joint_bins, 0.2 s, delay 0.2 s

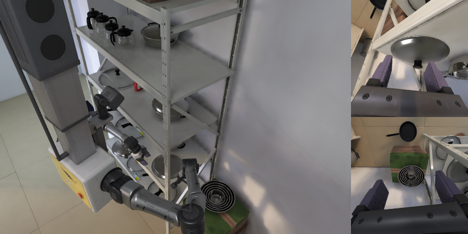R joints -11 105 7 133 98 -77 45, 337 -394 291, 0 0 -100, 0 100 0, 94. L joints 63 35 -93 121 -136 58 -146, 416 23 105, 27 -46 -85, 86 51 0, 64. Torso joints 319. Base. Camera -324 -844 1484, 58 48 -66, 65 -76 1

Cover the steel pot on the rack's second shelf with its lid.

128 128 128 128 128 128 128 255 124 119 134 106 123 104 121 174 128 128 128 128
